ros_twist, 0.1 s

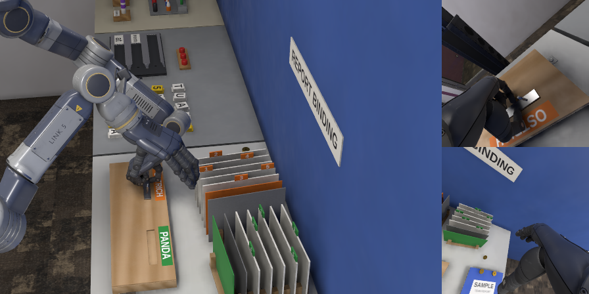R 539 -203 1318, 0 0 -100, 100 0 0, 96, tips 15 -12 123, 21 106 124, 4 106 125, -13 107 122, -28 104 102. L 369 288 886, 7 1 -100, 97 24 7, 8, tips 18 -30 107, 18 -61 106, 6 -45 63, -10 -43 56, -22 -42 51. Base. Camera 779 -1235 2135, -10 81 -58, 99 12 0

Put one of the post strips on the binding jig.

right_twist: {linear: {x: 0.000, y: 0.000, z: 0.000}, angular: {x: 0.00, y: 0.00, z: 0.00}}
right_gripper: {position: 0.096}
right_thumb: {thumb_x: 0.000, thumb_y: 0.000, thumb_z: 0.000}
right_index: {index_x: 0.000, index_y: 0.000, index_z: 0.000}
right_middle: {middle_x: 0.000, middle_y: 0.000, middle_z: 0.000}
right_ring: {ring_x: 0.000, ring_y: 0.000, ring_z: 0.000}
right_little: {little_x: 0.000, little_y: 0.000, little_z: 0.000}
left_twist: {linear: {x: 0.000, y: 0.000, z: 0.000}, angular: {x: 0.00, y: 0.00, z: 0.00}}
left_gripper: {position: 0.009}
left_thumb: {thumb_x: 0.001, thumb_y: 0.020, thumb_z: 0.005}
left_index: {index_x: 0.002, index_y: -0.016, index_z: 0.000}
left_middle: {middle_x: 0.000, middle_y: 0.000, middle_z: 0.000}
left_ring: {ring_x: 0.000, ring_y: 0.000, ring_z: 0.000}
left_little: {little_x: 0.000, little_y: 0.000, little_z: 0.000}
cmd_vel: {linear: {x: 0.000, y: 0.000}, angular: {z: 0.00}}
